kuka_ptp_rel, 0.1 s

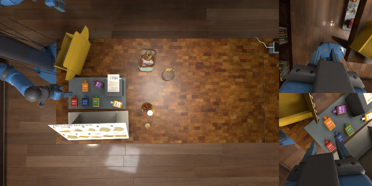R joints 26 -6 131 13 -111 -84, 397 -317 139, 30 9 -95, 87 -44 23, 65. L joints 1 -15 136 1 -110 -1, 357 219 122, 20 -1 -98, 0 -100 1, 35. Torso joints 802. Base. Camera 845 -337 1175, 1 2 -100, 100 2 1

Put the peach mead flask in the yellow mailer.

R: PTP_REL {A1 -2.65, A2 3.50, A3 -4.90, A4 -0.44, A5 -0.04, A6 -5.17}
L: PTP_REL {A1 0.01, A2 -0.13, A3 0.15, A4 0.00, A5 0.02, A6 -0.01}
